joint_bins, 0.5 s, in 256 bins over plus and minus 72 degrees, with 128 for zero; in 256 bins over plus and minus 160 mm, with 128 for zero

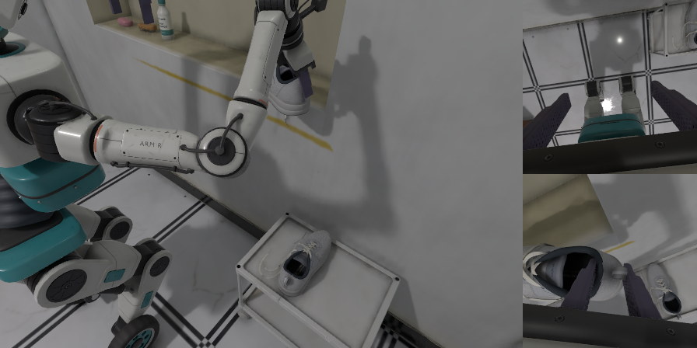R joints 80 63 -38 87 -109 102 -134, 559 -458 1022, 54 0 -84, -45 -85 -28, 40. L joints 157 -9 -127 55 -14 104 -131, 371 -36 1159, 0 0 -100, 0 -100 0, 128. Torso joints 226. Camera -81 -806 1369, 59 44 -68, 61 -79 2

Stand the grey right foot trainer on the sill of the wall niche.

148 92 111 83 104 120 120 60 128 128 128 128 128 128 128 255 128
